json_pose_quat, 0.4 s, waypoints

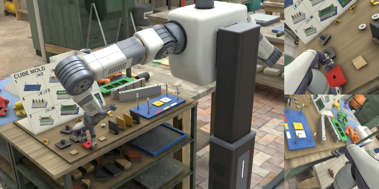R 396 -377 204, 0 0 -100, 74 67 0, 96, tips 15 -11 123, 23 106 124, 6 106 125, -10 40 66, -21 39 59. L 351 392 33, 0 0 -100, -100 -3 0, 46, tips 15 -13 125, 24 -74 126, 6 -74 125, -10 -40 66, -21 -39 59. Base. Camera -837 1092 861, 69 -59 -41, -67 -75 -4
{"right": {"position": [0.396, -0.377, 0.204], "rotation": [0.001, -0.405, -0.914, 0.000], "gripper": 0.096, "thumb": [0.015, -0.011, 0.123], "index": [0.023, 0.106, 0.124], "middle": [0.006, 0.106, 0.125], "ring": [-0.010, 0.040, 0.066], "little": [-0.021, 0.039, 0.059]}, "left": {"position": [0.351, 0.392, 0.033], "rotation": [0.001, -0.719, 0.695, -0.001], "gripper": 0.046, "thumb": [0.015, -0.013, 0.125], "index": [0.024, -0.074, 0.126], "middle": [0.006, -0.074, 0.125], "ring": [-0.010, -0.040, 0.066], "little": [-0.021, -0.039, 0.059]}, "base": [0.000, 0.000, 0.000]}

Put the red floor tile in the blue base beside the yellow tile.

{"right": {"thumb": [0.015, -0.012, 0.123], "middle": [0.006, 0.105, 0.125]}, "left": {"position": [0.351, 0.388, 0.050], "gripper": 0.029, "thumb": [0.015, -0.025, 0.124], "index": [0.023, -0.071, 0.125], "middle": [0.006, -0.070, 0.124], "ring": [-0.010, -0.040, 0.061], "little": [-0.020, -0.039, 0.055]}}
